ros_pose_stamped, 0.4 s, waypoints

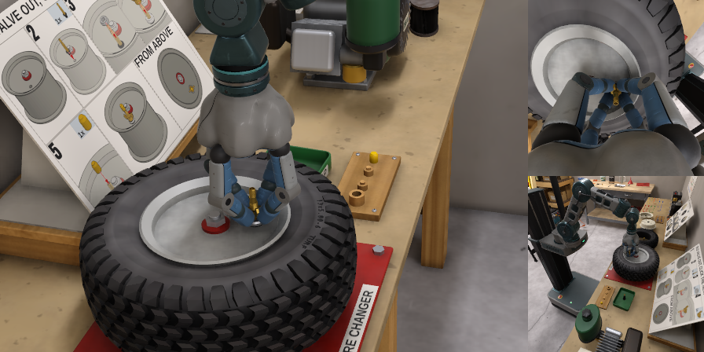R 609 40 151, 0 0 -100, -97 23 0, 11, tips 0 -15 156, 15 0 156, 0 15 156, -15 0 156. Camera 201 777 734, 39 -74 -54, -90 -43 -7
pose: {position: {x: 0.6089, y: 0.0405, z: 0.1509}, orientation: {x: -0.620, y: 0.785, z: 0.001, w: 0.001}}
gripper: {position: 0.0112}
thumb: {thumb_x: 0.0000, thumb_y: -0.0150, thumb_z: 0.1555}
index: {index_x: 0.0151, index_y: 0.0000, index_z: 0.1563}
middle: {middle_x: 0.0000, middle_y: 0.0152, middle_z: 0.1557}
ring: {ring_x: -0.0149, ring_y: 0.0000, ring_z: 0.1562}

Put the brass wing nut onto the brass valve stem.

pose: {position: {x: 0.6090, y: 0.0405, z: 0.1486}, orientation: {x: -0.225, y: 0.974, z: -0.001, w: 0.003}}
gripper: {position: 0.0000}
thumb: {thumb_x: 0.0000, thumb_y: 0.0098, thumb_z: 0.1398}
index: {index_x: -0.0227, index_y: 0.0000, index_z: 0.1265}
middle: {middle_x: 0.0000, middle_y: -0.0197, middle_z: 0.1289}
ring: {ring_x: 0.0229, ring_y: 0.0000, ring_z: 0.1263}
